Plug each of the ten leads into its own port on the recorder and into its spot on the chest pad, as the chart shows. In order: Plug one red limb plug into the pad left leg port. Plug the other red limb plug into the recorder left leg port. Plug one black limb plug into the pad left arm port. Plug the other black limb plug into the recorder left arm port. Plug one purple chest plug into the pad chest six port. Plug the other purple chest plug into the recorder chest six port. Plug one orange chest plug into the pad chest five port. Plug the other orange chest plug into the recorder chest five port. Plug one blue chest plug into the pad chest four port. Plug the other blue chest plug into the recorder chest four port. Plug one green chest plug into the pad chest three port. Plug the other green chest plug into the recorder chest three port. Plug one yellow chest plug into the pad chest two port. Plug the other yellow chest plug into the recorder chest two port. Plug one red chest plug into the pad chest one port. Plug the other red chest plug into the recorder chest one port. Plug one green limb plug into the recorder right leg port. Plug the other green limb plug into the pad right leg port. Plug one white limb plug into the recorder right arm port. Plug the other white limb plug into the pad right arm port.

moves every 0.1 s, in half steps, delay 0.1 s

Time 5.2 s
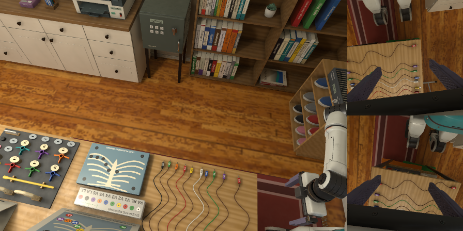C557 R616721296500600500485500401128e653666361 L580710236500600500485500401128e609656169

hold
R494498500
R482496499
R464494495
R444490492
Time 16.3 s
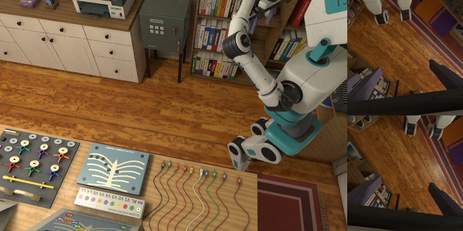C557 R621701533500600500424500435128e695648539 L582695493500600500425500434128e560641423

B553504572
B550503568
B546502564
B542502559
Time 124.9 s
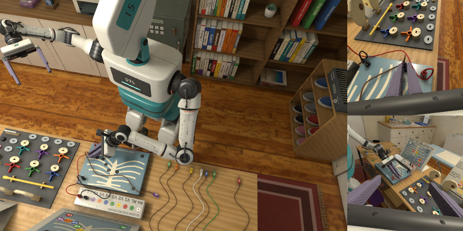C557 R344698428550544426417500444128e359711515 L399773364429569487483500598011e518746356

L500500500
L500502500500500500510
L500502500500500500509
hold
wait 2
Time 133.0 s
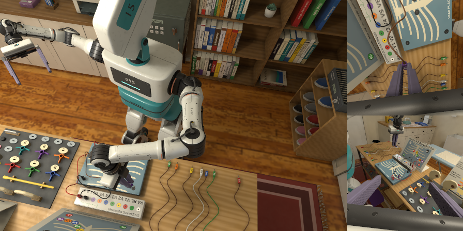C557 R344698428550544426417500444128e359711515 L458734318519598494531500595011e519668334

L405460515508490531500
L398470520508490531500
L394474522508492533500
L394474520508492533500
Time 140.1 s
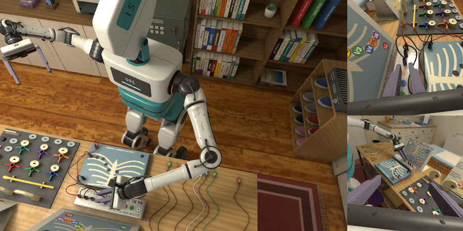C557 R344698428550544426417500444128e359711515 L421763309424565499499501600020e540707336

L530434500e534464505
L524420500e526456502
L524414504500500496500e520456501
L529428508501494492500
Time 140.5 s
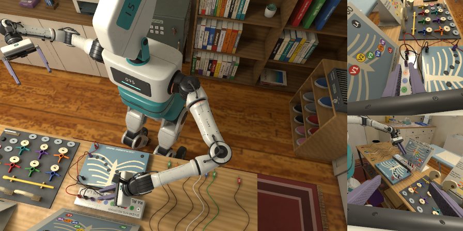C557 R344698428550544426417500444128e359711515 L427748309424565499499501600020e548699337

L535450511501488488500
L545476515503484480500
L553496520504480476500
L558506522504476474500
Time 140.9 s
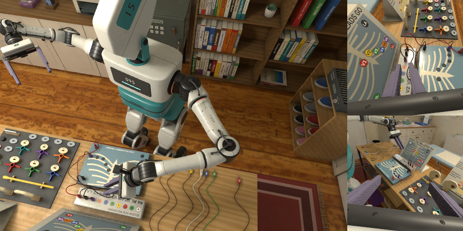C557 R344698428550544426417500444128e359711515 L436738312433573492489500599020e553691338

L562510525506476472500
L560510525508476473500
L560512527508476473500
L562510529510476473500
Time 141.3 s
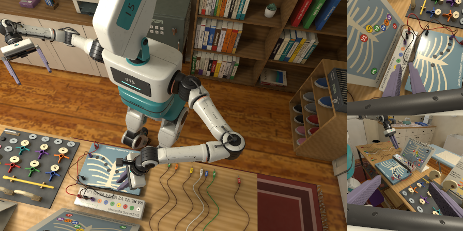C557 R344698428550544426417500444128e359711515 L449740318450586485471500596020e557686340

L562510529512476473500
L562510529512476473500
L560510529514476473500
L560510531516476475500e496486500
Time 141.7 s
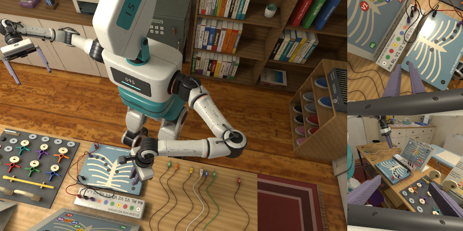C557 R344698428550544426417500444128e359711515 L463742324471595485453500588020e557683340

L560514531516476475500e496488500
L558518530516476477500e496494500
L556520532518476477500e500498500
L558522530520476477500e500500500
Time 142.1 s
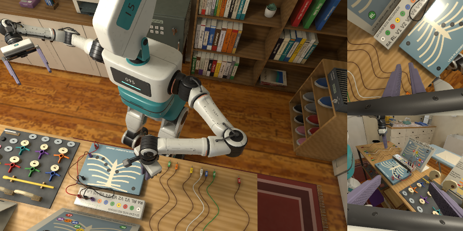C557 R344698428550544426417500444128e359711515 L476746331490599493438500578020e557681341

L556522530520476479500
L556524532519476481500
L556524532521476482500
L554522532523474482500
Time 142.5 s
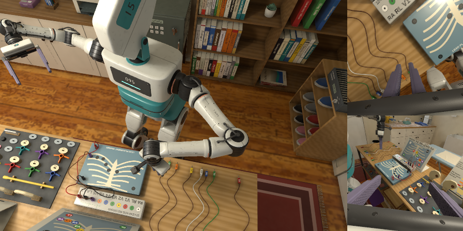C557 R344698428550544426417500444128e359711515 L489751338505600507424499565020e559682341

L552520534523474482500
L552520534523476484500
L552520534523476486500
L550522532525476488500
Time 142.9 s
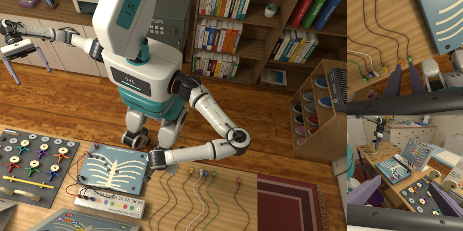C557 R344698428550544426417500444128e359711515 L500755345514595527413499549020e563685343

L546522530525476488500
L536528527525476488500
L524534522525476490500
L513538513523480494500
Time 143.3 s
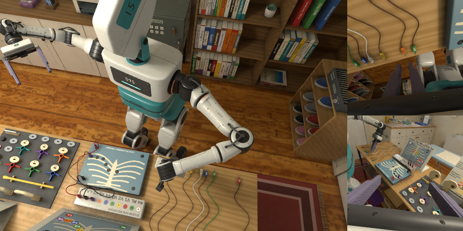C557 R344698428550544426417500444128e359711515 L509761351515587547405500532020e567688346

L505536508518482495500
L500528504514486495500
L498518502508492497500
hold
